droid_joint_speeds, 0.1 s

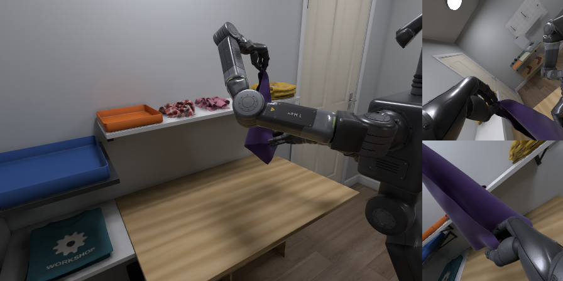R joints 42 6 -69 116 -16 -69 135, 426 172 1126, 36 90 -25, 93 -38 0, 17, tips 15 31 124, 21 63 125, 4 64 126, -13 61 122, -28 63 109. L joints 99 38 -45 65 126 -92 -50, 484 174 1421, 18 -47 -86, 10 88 -46, 0, tips 15 -42 123, 20 -57 125, 4 -54 125, -12 -51 122, -28 -53 109. Torso joints 390. Base. Camera -276 877 1493, 81 -47 -35, -52 -85 -5

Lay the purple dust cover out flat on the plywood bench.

[0.00, 0.00, 0.00, 0.00, 0.00, 0.00, 0.00, 0.85, -0.001, -0.042, 0.016, 0.000, 0.000, 0.000, 0.000, 0.000, 0.000, 0.000, 0.012, 0.001, 0.000, 0.013, 0.000, 0.00, 0.00, 0.00, 0.00, 0.00, 0.00, 0.00, 1.00, 0.000, 0.000, 0.000, 0.000, 0.000, 0.000, 0.000, 0.000, 0.000, 0.000, 0.000, 0.000, 0.000, 0.000, 0.000, 0.000, 0.000, 0.000, 0.00]
